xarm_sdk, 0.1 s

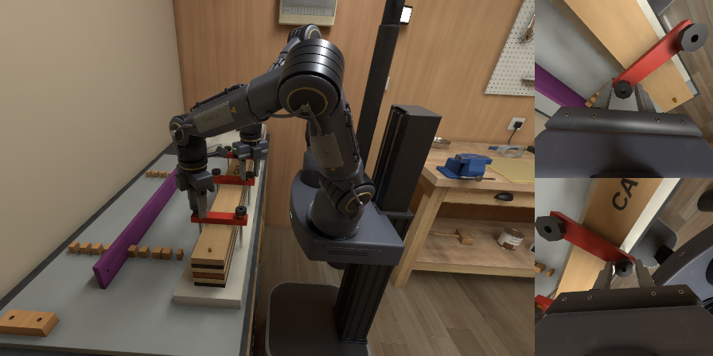R 330 0 184, 0 0 -100, -79 -61 0, 41. L 447 220 185, 0 1 -100, -69 73 1, 41. Base. Camera 255 778 590, 2 -88 -47, -100 -4 4
right.set_servo_cartesian([329.8, 0.0, 184.0, -180.0, -0.3, -52.5])
right.set_gripper_position(313)
left.set_servo_cartesian([446.7, 220.5, 184.8, 179.7, 0.1, -136.7])
left.set_gripper_position(318)
base.move(0.0, 0.0, 0.0)

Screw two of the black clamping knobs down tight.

right.set_servo_cartesian([329.6, 0.5, 184.5, -180.0, 0.2, -22.5])
left.set_servo_cartesian([446.4, 221.1, 185.0, 179.6, 0.0, -106.7])
